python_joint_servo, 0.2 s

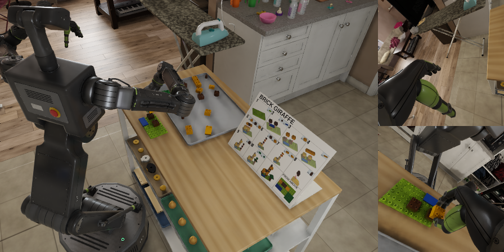R joints 55 47 -65 95 104 -95 -95, 371 -197 74, -1 -1 -100, -77 64 0, 25, tips 15 26 124, 24 66 126, 6 67 125, -10 41 57, -21 41 52. L joints 74 59 -42 122 69 -103 50, 444 260 335, 0 0 -100, -100 0 0, 96, tips 15 12 123, 21 -106 124, 4 -106 125, -13 -107 122, -28 -104 102. Torso joints 442. Base. Camera -666 -820 1070, 68 27 -69, 36 -93 0
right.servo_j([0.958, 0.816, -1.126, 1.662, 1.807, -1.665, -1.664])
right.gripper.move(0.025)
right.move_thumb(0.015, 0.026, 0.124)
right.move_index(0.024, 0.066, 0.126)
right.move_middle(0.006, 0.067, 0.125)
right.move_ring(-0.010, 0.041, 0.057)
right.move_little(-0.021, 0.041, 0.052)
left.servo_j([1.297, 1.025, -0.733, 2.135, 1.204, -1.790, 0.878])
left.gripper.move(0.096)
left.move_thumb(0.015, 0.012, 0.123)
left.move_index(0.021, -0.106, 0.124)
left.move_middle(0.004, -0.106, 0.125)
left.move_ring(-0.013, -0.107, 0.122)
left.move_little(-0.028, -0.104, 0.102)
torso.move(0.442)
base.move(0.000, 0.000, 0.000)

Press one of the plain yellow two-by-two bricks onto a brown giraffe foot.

right.servo_j([0.936, 0.798, -1.135, 1.649, 1.785, -1.642, -1.674])
right.gripper.move(0.010)
right.move_thumb(0.018, 0.056, 0.113)
right.move_index(0.022, 0.050, 0.120)
right.move_middle(0.006, 0.053, 0.119)
right.move_ring(-0.010, 0.042, 0.057)
left.servo_j([1.297, 1.025, -0.732, 2.136, 1.204, -1.790, 0.879])
